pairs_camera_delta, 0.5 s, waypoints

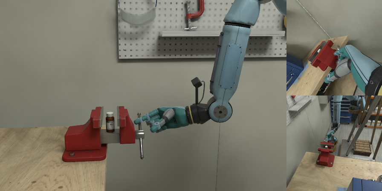R 6 92 897, -83 39 -40, -48 -13 87, 62, tips 15 -8 124, 17 93 127, 6 44 74, -10 40 66, -21 39 60. Camera 377, 0 -97 -23

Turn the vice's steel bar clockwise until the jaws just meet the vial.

position x=+2 y=+99 z=-20 rotation rx=-0.1 ry=+0.2 rz=-0.2 grip=+8 thumb thumb_x=+0 thumb_y=+0 thumb_z=-1 index index_x=-2 index_y=+18 index_z=-6 middle middle_x=+0 middle_y=+0 middle_z=-1 little little_x=+1 little_y=+0 little_z=+0
